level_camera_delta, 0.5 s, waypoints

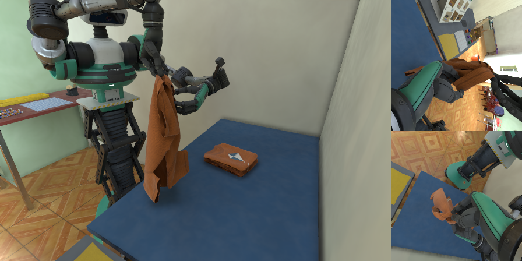R -116 100 661, 45 82 -36, -63 58 52, 0, tips 16 41 124, 22 53 127, 4 45 125, -12 47 122, -27 49 109. L -78 190 698, -99 1 -13, -11 -57 81, 27, tips 15 -26 124, 21 -68 125, 4 -68 125, -12 -68 122, -27 -71 109. Base. Camera 585, 0 41 91, 100 -1 0

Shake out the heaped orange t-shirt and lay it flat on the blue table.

R500500500499500500500t506545471i495469484m501488493r500500500l500500500 L500500500500500500484t500492500i500510500m500510500r500510500l500510500
